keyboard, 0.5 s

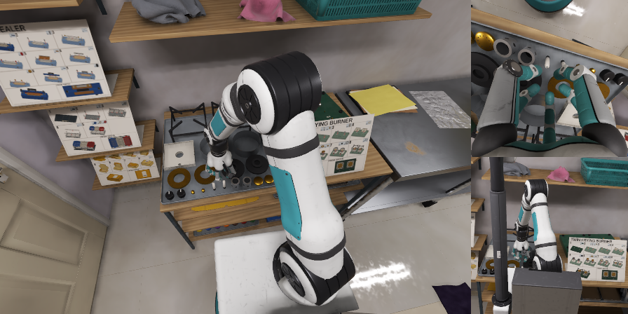R -62 754 469, 1 100 -1, -89 1 46, 41, tips 0 -34 146, 24 -8 147, 15 21 147, -15 21 147, -25 -8 147. Base. Camera 896, 0 81 59, 100 0 0

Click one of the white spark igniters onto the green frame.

> a46 f12 w6 e3 x12 thumb 0 7 -1 index -1 0 0 middle 0 -1 0 ring 0 -1 0 little 1 0 0
